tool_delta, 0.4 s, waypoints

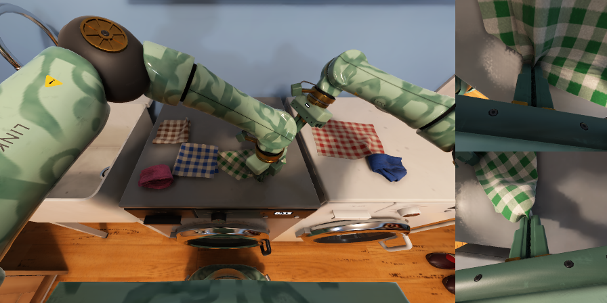R 209 365 365, -36 93 -11, -31 -1 95, 3. L 105 433 239, 1 100 -1, 79 -1 61, 3. Base. Head 0 52. Camera 1297, 0 78 62, 100 0 0

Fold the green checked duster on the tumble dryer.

R499495496499499503501 L511493485500500507502 E501500
